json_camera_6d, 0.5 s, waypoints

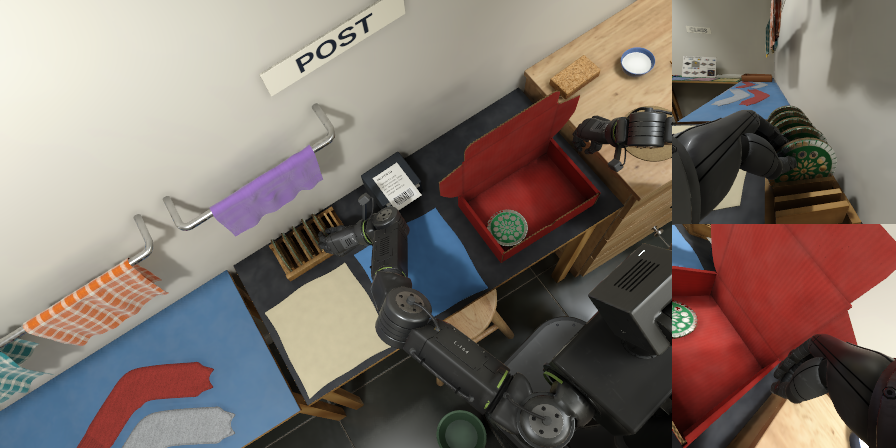R 582 -177 1409, 19 33 92, -73 -58 36, 4, tips 13 31 105, 18 47 105, 3 48 106, -11 48 102, -23 50 92. L -27 24 1537, -44 -15 89, 76 -59 27, 2, tips 13 -32 104, 17 -46 105, 4 -47 105, -11 -46 102, -23 -43 92. Base. Camera 1502, -19 -34 -92
{"right": {"position": [0.582, -0.177, 1.409], "rotation": [-0.658, 0.742, -0.132, -0.729, -0.581, 0.363], "gripper": 0.004, "thumb": [0.013, 0.031, 0.105], "index": [0.018, 0.047, 0.105], "middle": [0.003, 0.048, 0.106], "ring": [-0.011, 0.048, 0.102], "little": [-0.023, 0.050, 0.092]}, "left": {"position": [-0.027, 0.024, 1.537], "rotation": [-0.482, -0.791, -0.377, 0.759, -0.592, 0.272], "gripper": 0.002, "thumb": [0.013, -0.032, 0.104], "index": [0.017, -0.046, 0.105], "middle": [0.004, -0.047, 0.105], "ring": [-0.011, -0.046, 0.102], "little": [-0.023, -0.043, 0.092]}, "base": [0.000, 0.000, 0.000]}

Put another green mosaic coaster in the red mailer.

{"right": {"position": [0.582, -0.177, 1.409], "rotation": [-0.657, 0.743, -0.133, -0.729, -0.580, 0.362], "gripper": 0.004, "thumb": [0.013, 0.031, 0.105], "index": [0.018, 0.047, 0.106], "middle": [0.003, 0.048, 0.106], "ring": [-0.011, 0.049, 0.102], "little": [-0.023, 0.051, 0.092]}, "left": {"position": [-0.030, 0.018, 1.522], "rotation": [-0.483, -0.790, -0.377, 0.758, -0.593, 0.272], "gripper": 0.000, "thumb": [0.015, -0.049, 0.098], "index": [0.017, -0.037, 0.101], "middle": [0.004, -0.042, 0.103], "ring": [-0.011, -0.042, 0.101], "little": [-0.023, -0.043, 0.092]}, "base": [0.000, 0.000, 0.000]}
